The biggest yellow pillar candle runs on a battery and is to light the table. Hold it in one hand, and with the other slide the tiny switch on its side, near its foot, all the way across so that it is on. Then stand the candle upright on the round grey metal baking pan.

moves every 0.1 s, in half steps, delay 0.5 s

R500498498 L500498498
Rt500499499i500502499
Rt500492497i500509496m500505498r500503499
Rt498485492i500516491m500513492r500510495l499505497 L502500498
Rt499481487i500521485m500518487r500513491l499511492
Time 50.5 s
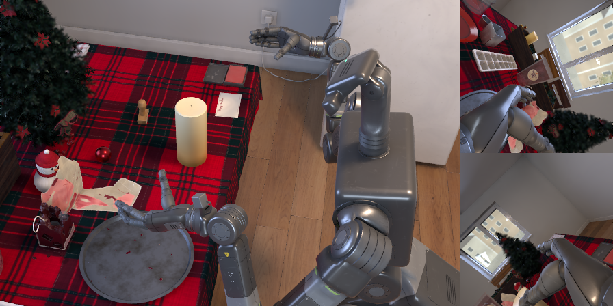C544 R533753630418501443443489582096t515488623i521606624m504606625r487607622l472604602e594823597 L457754486445495583578463550096t515512623i521394624m504394625r487393622l472396602e526816426

Rt499484487i500514488m500517486r500519485l498517485
Rt501490491i500510490m500512491r500514489l499513488
Rt501495495r500509493
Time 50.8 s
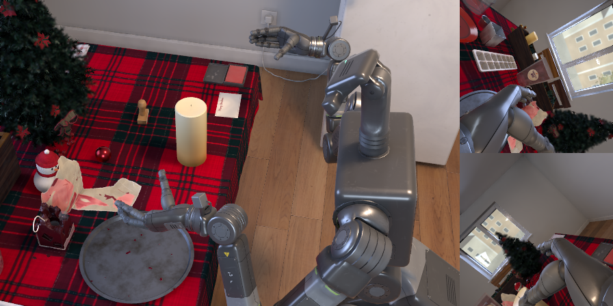C544 R533753630418501443443489582096t515488623i521606624m504606625r487607622l472604602e594823597 L457754486445495583578463550096t515512623i521394624m504394625r487393622l472396602e526816426

Ri500503497l499505494
hold
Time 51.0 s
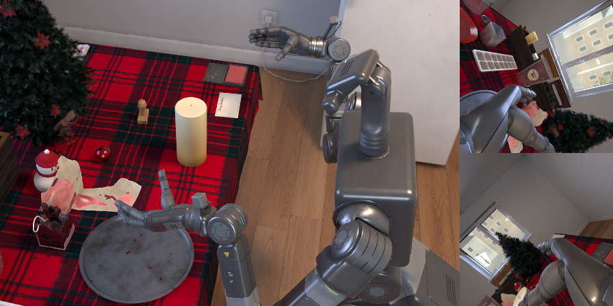C544 R533753630418501443443489582096t515480620i521612622m504612622r487611620l472606601e594823597 L457754486445495583578463550096t515512623i521394624m504394625r487393622l472396602e526816426

R496506491501500496500t500500499r500501499
R488520480504502491500
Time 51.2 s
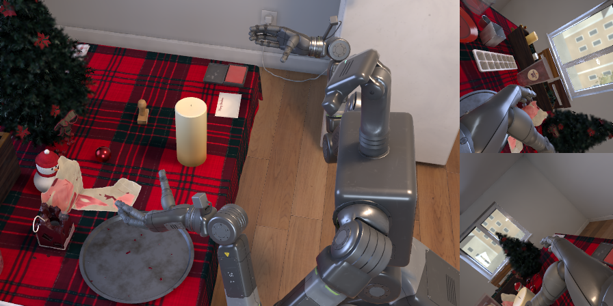C544 R533753630418500443443489582096t514469612i521624612m504624613r487621612l471616594e594823597 L457754486445495583578463550096t515512623i521394624m504394625r487393622l472396602e526816426

R479538468507504484500
R471554459510506478500
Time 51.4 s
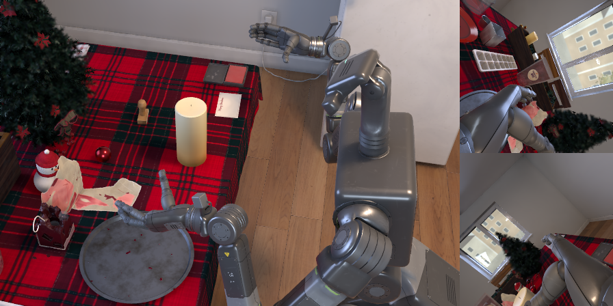C544 R533753631418500443443489582096t515464607i521629608m504630609r487629606l470622587e594823597 L457754486445495583578463550096t515512623i521394624m504394625r487393622l472396602e526816426

R463566450510506471500
R460572445512506469500
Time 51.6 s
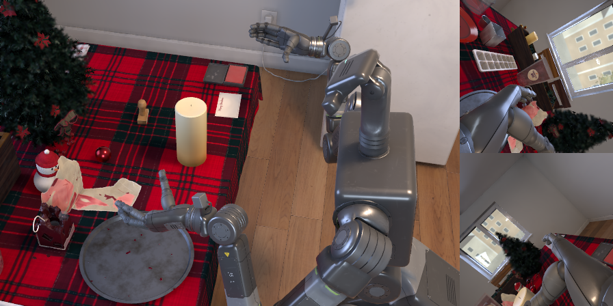C544 R533753630418500443443489582096t515464607i521629607m504630609r487630605l469625584e594823597 L457754486445495583578463550096t515512623i521394624m504394625r487393622l472396602e526816426

R460572445512506469500
R458574443512506469500e515514462
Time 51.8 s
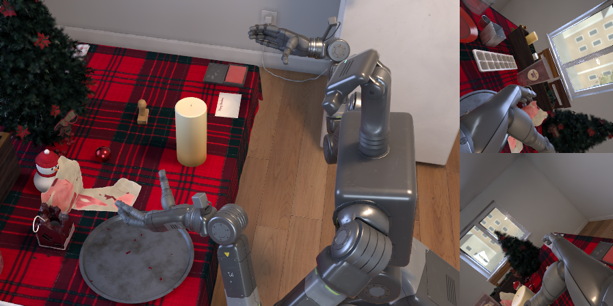C544 R532755629418503443443490582096t515464606i521630607m504630609r487631605l469625583e595823596 L457754486445495583578463550096t515512623i521394624m504394625r487393622l472396602e526816426

R460570445512506471500e509514465
R463566448513506473500e506512470
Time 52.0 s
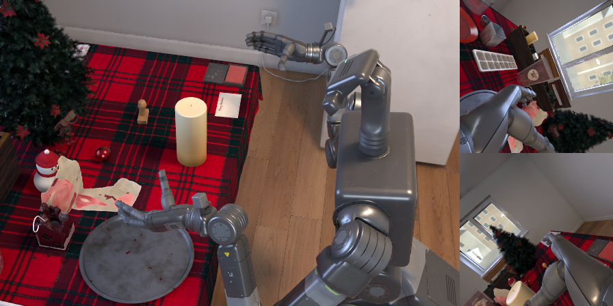C544 R529760625417511445444491583096t515464606i521630607m504630609r487631604l469625583e596825593 L457754486445495583578463550096t515512623i521394624m504394625r487393622l472396602e526816426

R466558456511506475500e505508476
R470552461508506478500
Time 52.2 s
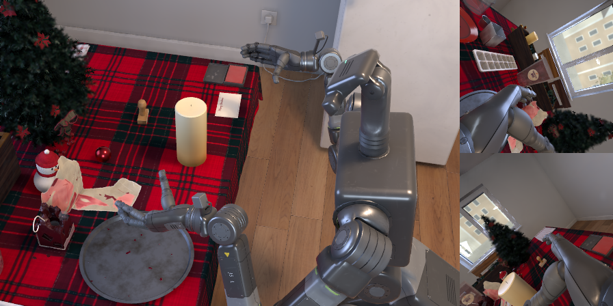C544 R525768620418522447445494583096t515464606i521630607m504631609r487631604l469625583e599827589 L457754485445495583578463550096t515512623i521394624m504394625r487393622l472396602e526816426

R475542468506504480500
R483534475505502485500
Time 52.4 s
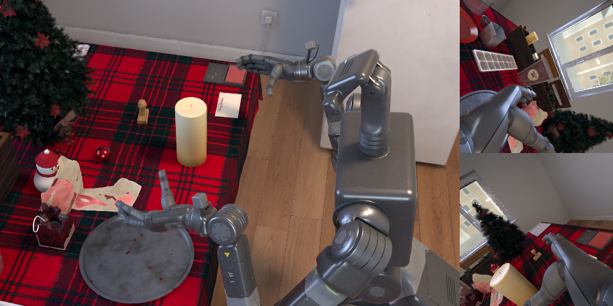C544 R521776615419532450446496584096t515464606i521630607m504631609r487631604l469625583e601828586 L457754485445495583578463550096t515512623i521394624m504394625r487393622l472396602e526816426

R489520484504502491500
R494510491
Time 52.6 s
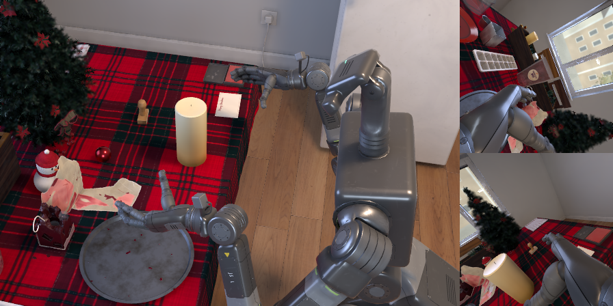C544 R518783610422542454448497585096t515464606i521630607m504631609r487631604l469625583e602829582 L457754485445495583578463550096t515512623i521394624m504394625r487393622l472396602e526816426

R499500496
hold
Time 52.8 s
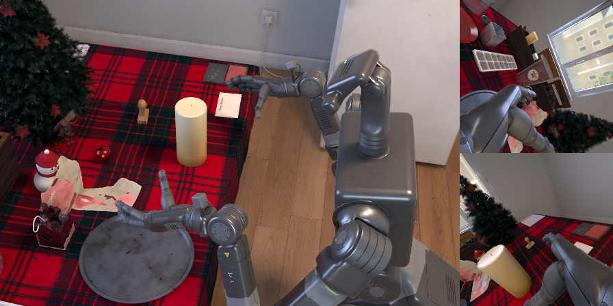C544 R514789606424549457450499586096t515464606i521630607m504631609r487631604l469625583e602830580 L457754485445495583578463550096t515512623i521394624m504394625r487393622l472396602e526816426

hold
hold
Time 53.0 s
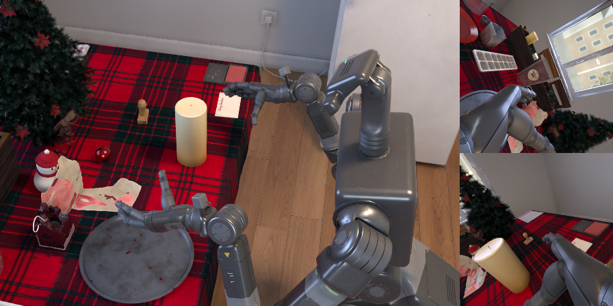C544 R513793603427554458450500587096t515464606i521630607m504631609r487631604l469625583e602830579 L457754485445495583578463550096t515512623i521394624m504394625r487393622l472396602e526816426

hold
hold
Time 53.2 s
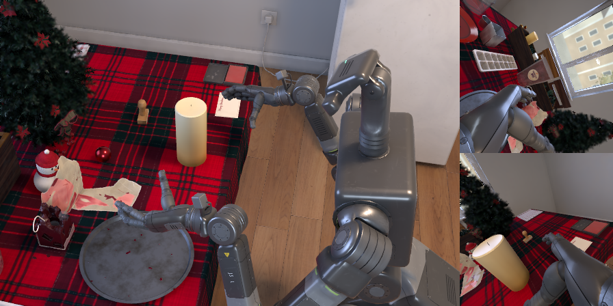C544 R512794602428556459451500587096t515464606i521630607m504631609r487631604l469625583e602831578 L457754485445495583578463550096t515512623i521394624m504394625r487393622l472396602e526816426

hold
R485508495497500507500
R467522490495498515500e514508467
R448538484493498524500e530508459
R435546481492498528500e540502467
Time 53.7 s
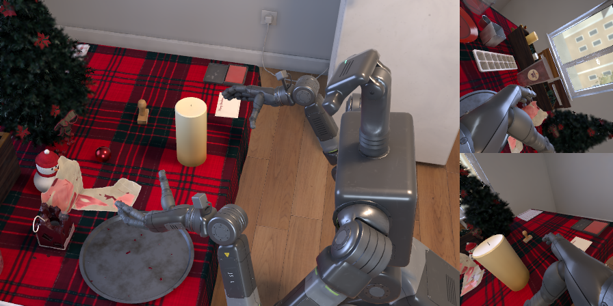C544 R512794602428556459451500587096t515464606i521630607m504631609r487631604l469625583e602831578 L457754485445495583578463550096t515512623i521394624m504394625r487393622l472396602e526816426

R425550475488498531500e535498481
R423548473488498531500e524496499
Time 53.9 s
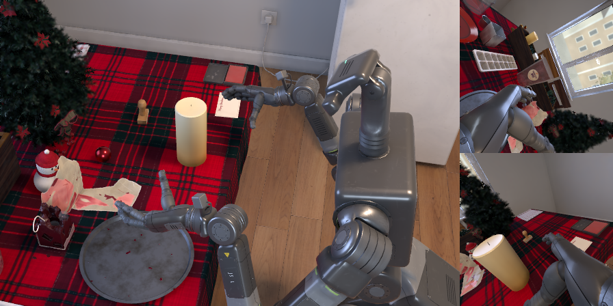C544 R512794602427556459451500587096t515464606i521630607m504631609r487631604l469625583e602831578 L457754485445495583578463550096t515512623i521394624m504394625r487393622l472396602e526816426

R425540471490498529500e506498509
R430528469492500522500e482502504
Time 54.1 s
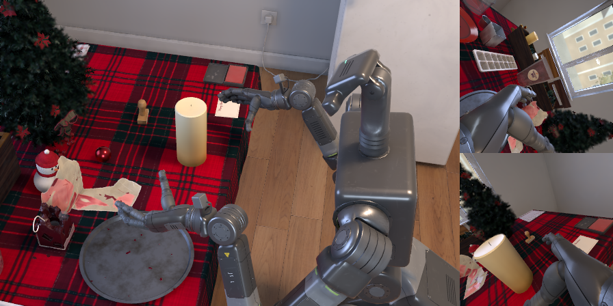C544 R508797601425550458450499587096t515464606i521630607m504631609r487631604l469625583e602831575 L457754485445495583578463550096t515512623i521394624m504394625r487393622l472396602e526816426

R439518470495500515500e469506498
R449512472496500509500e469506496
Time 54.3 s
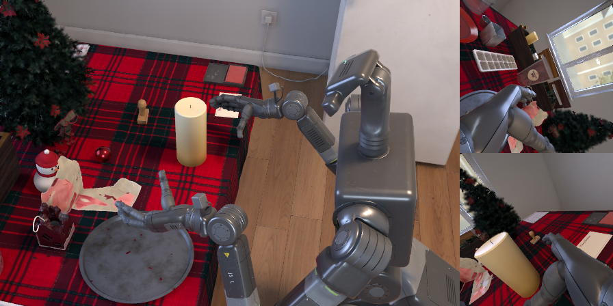C544 R500801599420541455450497586096t515464606i521630607m504631609r487631604l469625583e606832572 L457754485445495583578463550096t515512623i521394624m504394625r487393622l472396602e526816426

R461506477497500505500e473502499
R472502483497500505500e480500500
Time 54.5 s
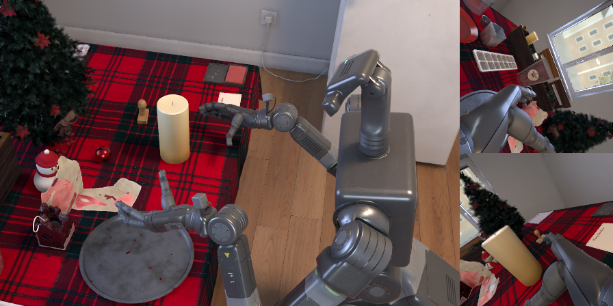C544 R493806596417531453449495586096t515464606i521630607m504631609r487631604l469625583e609831572 L457754485445495583578463550096t515512623i521394624m504394625r487393622l472396602e526816426

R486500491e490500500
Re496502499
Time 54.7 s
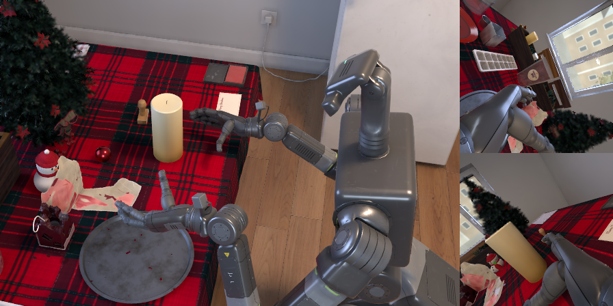C544 R486808593415524452450494586096t515464606i521630607m504631609r487631604l469625583e608831573 L457754485445495583578463550096t515512623i521394624m504394625r487393622l472396602e526816426

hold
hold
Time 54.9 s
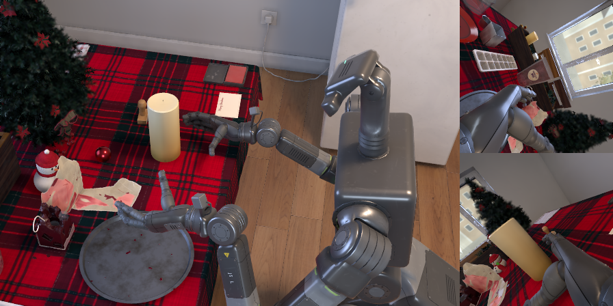C544 R481809590415521452450494586096t515464606i521630607m504631609r487631604l469625583e605832572 L457754485445495583578463550096t515512623i521394624m504394625r487393622l472396602e526816426

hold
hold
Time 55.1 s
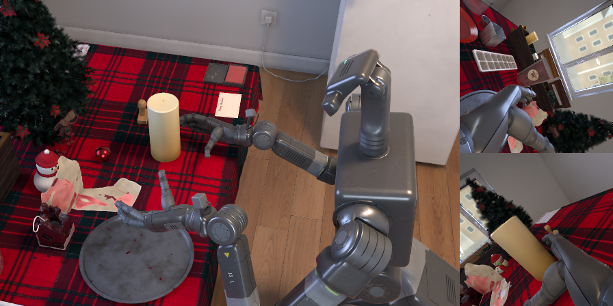C544 R478810589415519451450494586096t515464606i521630607m504631609r487631604l469625583e603832572 L457754485445495583578463550096t515512623i521394624m504394625r487393622l472396602e526816426

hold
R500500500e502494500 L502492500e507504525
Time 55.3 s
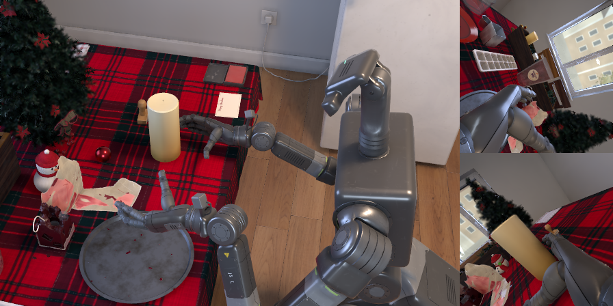C544 R478810588415519451450494586096t515464606i521630607m504631609r487631604l469625583e602832572 L457755485445495583578463550096t515512623i521394624m504394625r487393622l472396602e526816426

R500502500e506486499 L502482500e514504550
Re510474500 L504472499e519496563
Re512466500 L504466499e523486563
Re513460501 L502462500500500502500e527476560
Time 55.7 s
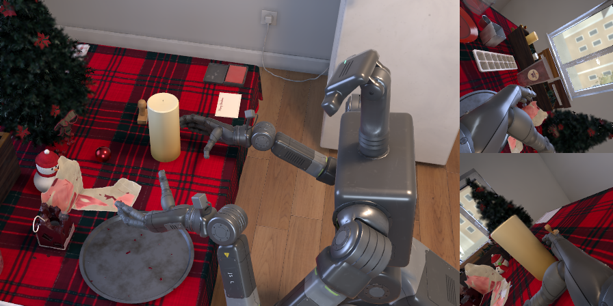C544 R478810588415519451450494586096t515464606i521630607m504631609r487631604l469625583e602832572 L457754485445495583578463550096t515512623i521394624m504394625r487393622l472396602e526816426

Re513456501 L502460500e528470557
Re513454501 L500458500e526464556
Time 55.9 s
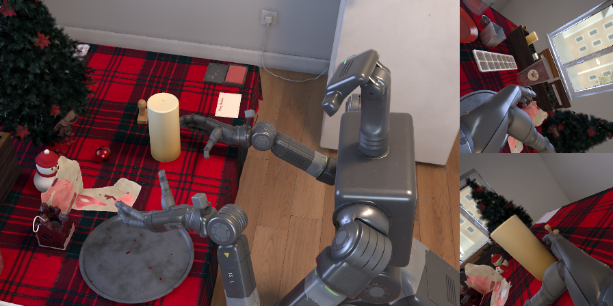C544 R478810588415519451450494586096t515464606i521630607m504631609r487631604l469625583e602832572 L457754485445495583578463550096t515512623i521394624m504394625r487393622l472396602e526816427

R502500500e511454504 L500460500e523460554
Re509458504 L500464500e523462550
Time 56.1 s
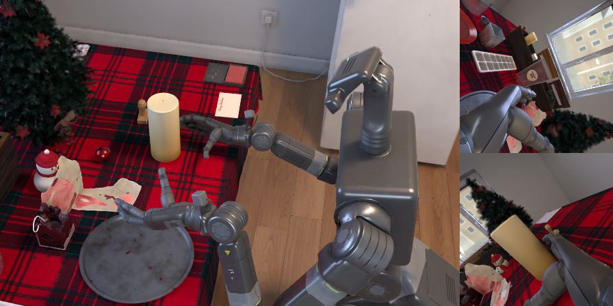C544 R478810588415519451450494586096t515464606i521630607m504631609r487631604l469625583e603830572 L457751485445495583579463550096t515512623i521394624m504394625r487393622l472396602e528816434

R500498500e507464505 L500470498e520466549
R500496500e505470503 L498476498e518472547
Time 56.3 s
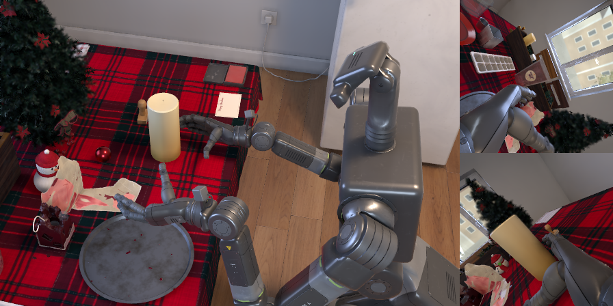C544 R478810589415519451450494586096t515464606i521630607m504631609r487631604l469625583e604826572 L458748485445495583579463549096t515512623i521394624m504394625r487393622l472396602e530813439

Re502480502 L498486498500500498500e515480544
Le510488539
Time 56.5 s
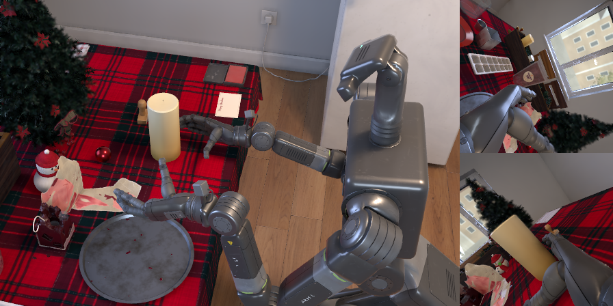C544 R478810588415519451450494586096t515464606i521630607m504631609r487631604l469625583e605821572 L458743485445494583579464549096t515512623i521394624m504394625r487393622l472396602e532810445

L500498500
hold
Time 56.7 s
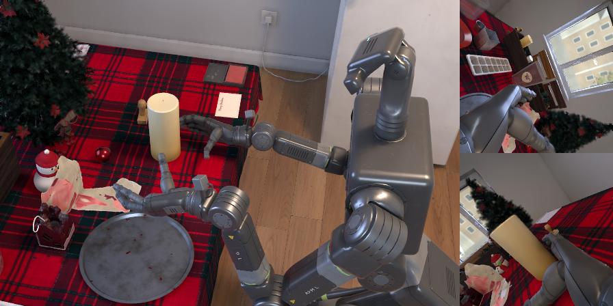C544 R478810588415519451450494586096t515464606i521630607m504631609r487631604l469625583e606817573 L458740485445494584579464549096t515512623i521394624m504394625r487393622l472396602e535806450

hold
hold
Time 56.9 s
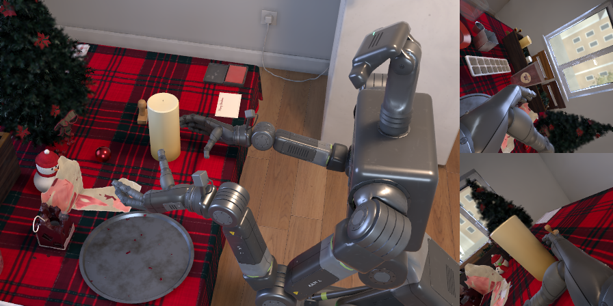C544 R478810589415519451450494586096t515464606i521630607m504631609r487631604l469625583e607814574 L458737485445495583579463549096t515512623i521394624m504394625r487393622l472396602e536803455

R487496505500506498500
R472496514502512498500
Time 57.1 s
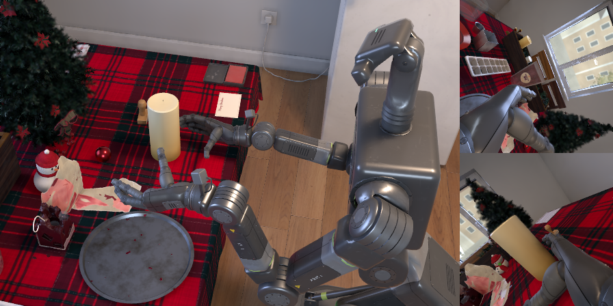C544 R478810589415519451450494586096t515464606i521630607m504631609r487631604l469625583e607813574 L457737485445495584579463549096t515512623i521394624m504394625r487393622l472396602e538802459

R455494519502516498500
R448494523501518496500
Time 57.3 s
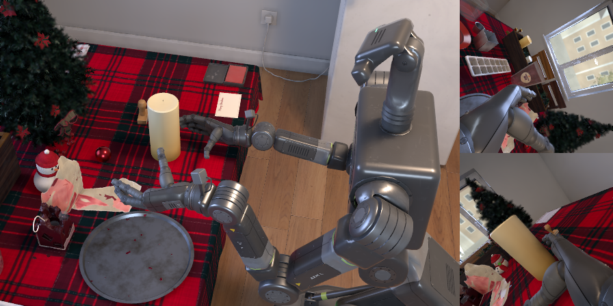C544 R478810589415519451450494586096t515464606i521630607m504631609r487631604l469625583e607813574 L457737486445495584579463549096t515512623i521394624m504394625r487393622l472396602e538802460

R443494520502518498500
R446498515502516498500
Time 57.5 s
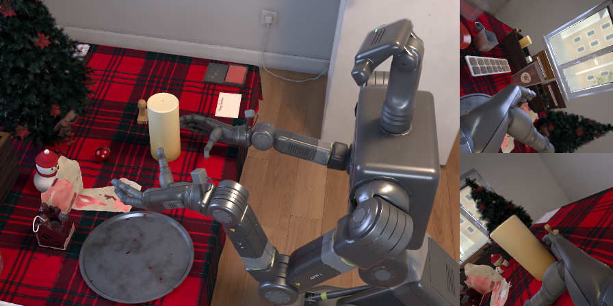C544 R478810589415519452450494586096t515464606i521630607m504631609r487631604l469625583e607813574 L457737486445495584579463549096t515512623i521394624m504394625r487393622l472396602e538802460

R452500506500512500500
R461500498498508502500 L502498498
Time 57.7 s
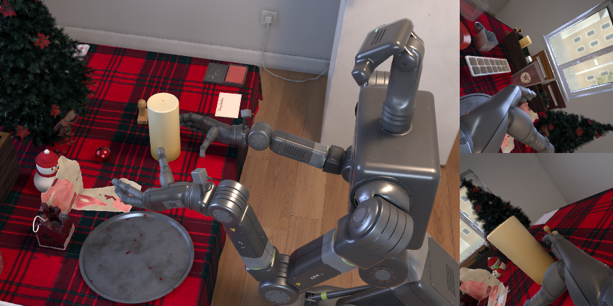C544 R475810591413520456454494589096t515464606i521630607m504631609r487631604l469625583e603814570 L457737486445495583579463549096t515512623i521394624m504394625r487393622l472396602e538802460

R468500494
R478500494498502502500
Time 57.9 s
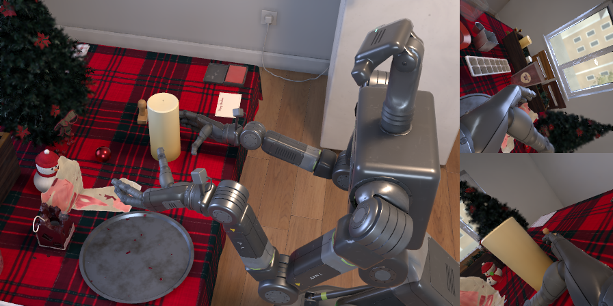C544 R469809593410521461459494591096t515464606i521630607m504631609r487631604l469625583e596814564 L457737485445495583579463550096t515512623i521394624m504394625r487393622l472396602e538802460

R489500496500500502500
R497498496500500502500
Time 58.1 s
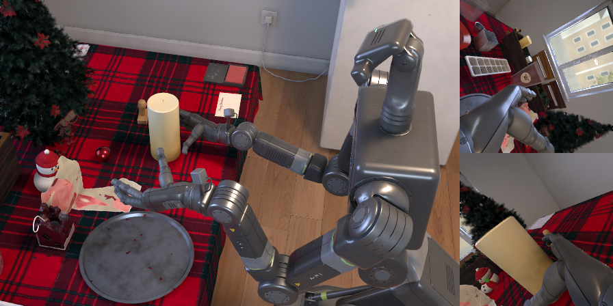C544 R463809595409522466464494593096t515464606i521630607m504631609r487631604l469625583e589814559 L457737485445495583579463550096t515512623i521394624m504394625r487393622l472396602e538802460

hold
hold
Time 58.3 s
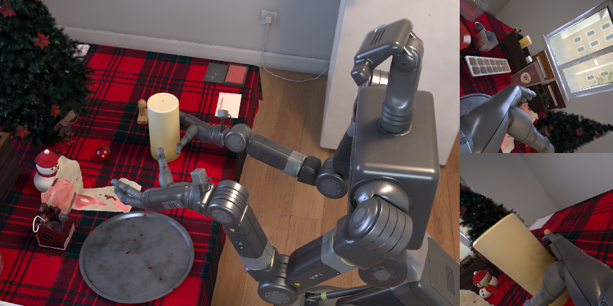C544 R459810594408521468466494594096t515464606i521630607m504631609r487631604l469625583e584814556 L457737485445495583579463549096t515512623i521394624m504394625r487393622l472396602e538802460

hold
Rt486508507i502494506m500495507r499495507l497492509
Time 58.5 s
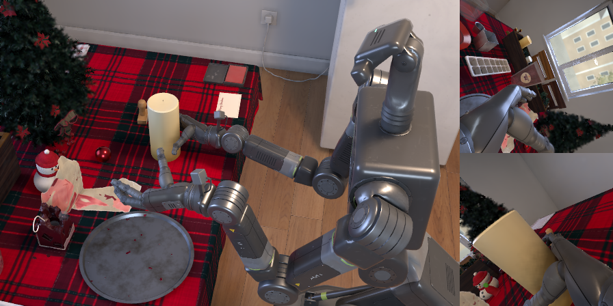C544 R457810594407520468466495594096t515464606i521630607m504631609r487631604l469625583e581813555 L457737485445495583579463549096t515512623i521394624m504394625r487393622l472396602e538802460

Rt487518513m500490507r499488508l499491510
Rt488524513i501485508m499485507r498483509l499493508
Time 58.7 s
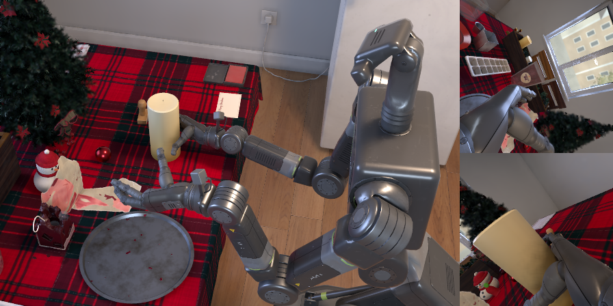C544 R457810593407519468466494594096t515464606i521630607m504631609r487631604l469625583e581813556 L457737485445495583579463549096t515512623i521394624m504394625r487393622l472396602e538802460

Rt495525509i501485507m499486506r497482508l500488510
Rt501535507i504486506m498483504r495482506l495485511
Rt503532506i503482505m500482503r497482504l495484510
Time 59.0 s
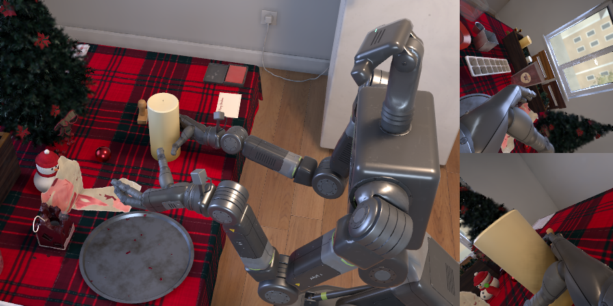C544 R457810593407519468466494594096t515464606i521630607m504631609r487631604l469625583e581813555 L457737485445495583579463549096t515512623i521394624m504394625r487393622l472396602e538802460

Rt497490497i501482504m500482502r500482503l496483508
Rt498495498i501482503m501482500r500482502l497483506
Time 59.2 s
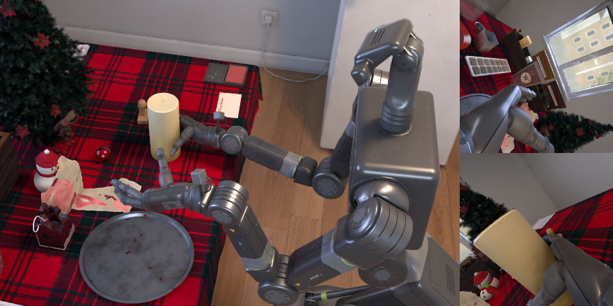C544 R457810593407519468466494594096t504472613i523625611m504626614r487625610l467619591e581813555 L457737485445495583579463549096t515512623i521394624m504394625r487393622l472396602e538802460

Rt501505500i501482502m500482500r500482501l498483505
Rt505528504i500482500m500483498r500482500l499482503
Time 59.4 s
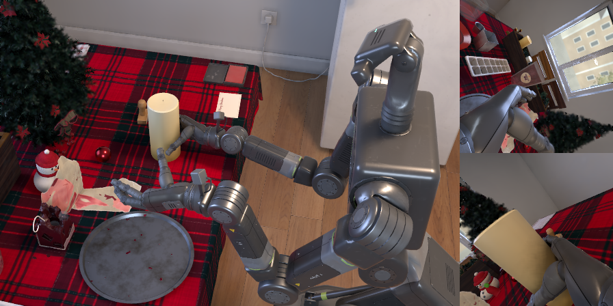C544 R457810593407519468466494594096t500488621i523615616m503616618r485613615l467614595e581813555 L457737485445495583579463549096t515512623i521394624m504394625r487393622l472396602e538802460

Rt506533506i498482500m500483498r501482499l500482502
Ri497483499m501483497r502483498l502483502
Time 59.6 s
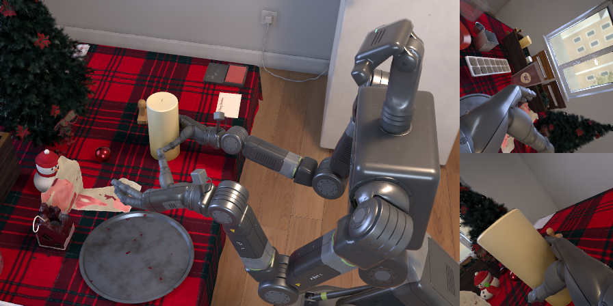C544 R457810593407519468466494594089t501503624i526608619m502606620r482605618l463603603e581813555 L457737485445495583579463549096t515512623i521394624m504394625r487393622l472396602e538802460

Rt500534504i497483499m501483497r503483498l504485501
R500488498t498536504i497483499m502485497r503486499l504487501e501500506 L500502498498502500500t500495501i500505501m500506500r500506500l500504502
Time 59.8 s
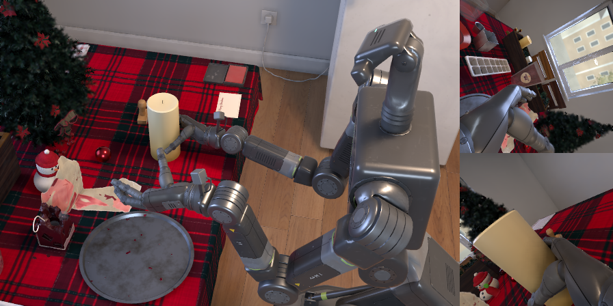C544 R457810594407519468466494594092t498490621i526597621m503596621r482595620l461593607e581813556 L457737485445495584579463549096t515512623i521394624m504394625r487393622l472396602e538802460

R500466498t496536504i497483499e498500509 L495506495496506503500t500489501i500511501m500511500r500511500l500508504e497506474
R501436494498498500500i498483499l505489501e494500509 L490514492493510506500t500488501i500513501m500512500r500512500l500507504e497508444
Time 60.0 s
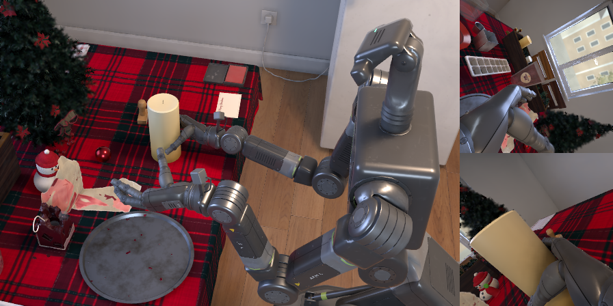C544 R457810594407519468466493594087t500489620i527592622m503591621r482590620l460586609e581813556 L457737485445495584579463549096t515512623i521394624m504394625r487393622l472396602e538802460

R499406484498494502500 L487518486489514508500t500488500i500512500m500512500r500512500l500505502e495508417
R499404464499484504500e497496537 L485524485488518509500t500489500i500510500m500512500r500511500l501506503e498506400
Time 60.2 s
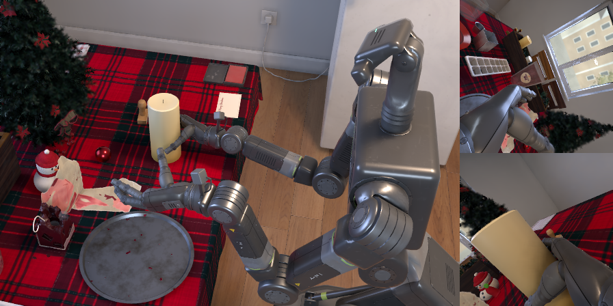C544 R457810594407519468466493594088t504487621i526591622m502589621r481587620l459582609e581813556 L457737485445495583579463549096t515512623i521394624m504394625r487393622l472396602e538802460

R496420440499472506500e512494579 L484528483486522509500t500489500i500505500m500503500r500506500l501507503e500500392
R496448423500464508500e523490599 L484532483484524510500t500498500i500501500m500501500r500501500l500508502e504496399
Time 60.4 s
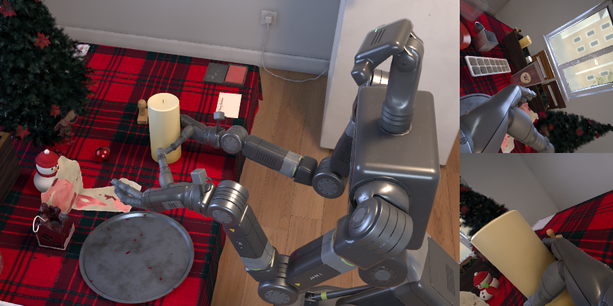C544 R457809594407520468466493594087t505487621i525590622m502589622r482586620l459581610e581813556 L457737485446495584579463549096t515511623i521396625m504395625r487395622l472397603e538802459

R497466417500460508500e517484594 L484532483484524511500t500495500i500503500m500502500r500502500l500505501e505492417
R500472412500458508500e512480585 L486534480484522511500t501481498i500511499m500508499
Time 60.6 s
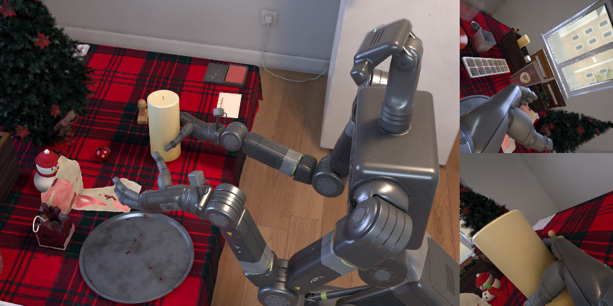C544 R457805593408520467466494594087t505487621i524590622m502589622r482586621l458581610e581813557 L456738485448496585581466548082t515502624i521406626m504404625r488404622l472403606e537802455

R502474412502460508500e502474581 L487534478484522511500t500498500i500501500m500501500
R505476413502460508500e497468582 L487534478484522511500t500507500m500499500
